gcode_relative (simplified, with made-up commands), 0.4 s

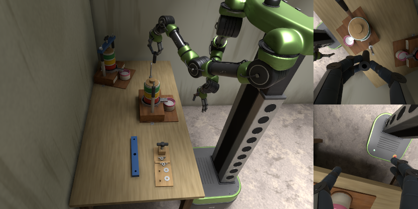R 121 -251 74, 0 0 -100, -38 93 0, 115, tips 0 -67 145, 12 65 147, -12 65 147. L 460 -393 428, -1 1 -100, 78 -63 -1, 12, tips 0 15 144, 12 -15 146, -12 -14 146. Base. Camera 612 874 1135, -11 -73 -68, -99 10 6

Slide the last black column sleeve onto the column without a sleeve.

T1 G91 G1 X0.4 Y-0.2 Z0.0 A0.0 B0.0 C0.0 S115.3
T2 G91 G1 X3.8 Y-16.4 Z3.6 A0.2 B-0.1 C-1.4 S0.1
